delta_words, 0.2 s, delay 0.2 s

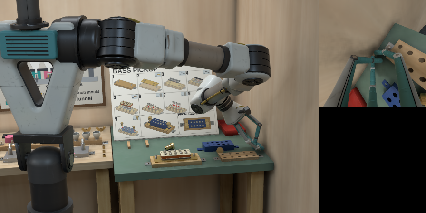R 354 632 1686, 64 76 7, -76 64 -9, 20, tips 0 28 181, 9 6 200, -9 5 200. Base. Camera 653, -1 27 96, 100 3 0

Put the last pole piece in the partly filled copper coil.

R left 24 up 27 near 2 cw 1 tipleft 1 close 15t500500500i493499498m507499498 B500500500
